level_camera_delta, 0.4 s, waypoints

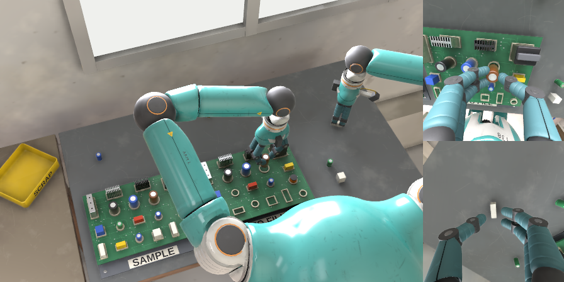R 388 1235 941, 0 100 0, -32 0 -95, 26, tips 0 -22 145, 12 21 147, -12 21 147. L 157 1204 774, -4 100 -1, 94 4 34, 13, tips 0 16 145, 12 -14 147, -12 -13 146. Base. Camera 1289, 0 83 56, 100 -1 0

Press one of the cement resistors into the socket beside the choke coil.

R500506500500498500501t500500500i500500500m500500500 L501507499500503500487t500480491i500515494m500513494
